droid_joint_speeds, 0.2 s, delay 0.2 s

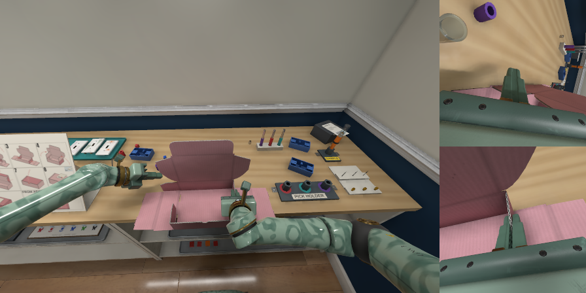R joints 43 27 -84 116 18 -107 119, 446 -71 42, 81 0 -59, 0 -100 1, 2. L joints 41 59 -55 98 104 -40 35, 521 238 66, 44 -63 -64, 1 -71 71, 0. Torso joints 330. Base. Head -2 43. Camera 151 -2 571, 73 -3 -68, -3 -100 0

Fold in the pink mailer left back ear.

[0.00, 0.00, 0.00, -0.01, 0.00, 0.01, 0.00, 1.00, -0.23, 0.28, -0.14, 0.62, -0.89, 0.33, 0.71, 1.00, 0.000, 0.000, 0.000, 0.00, 0.00, 0.00]
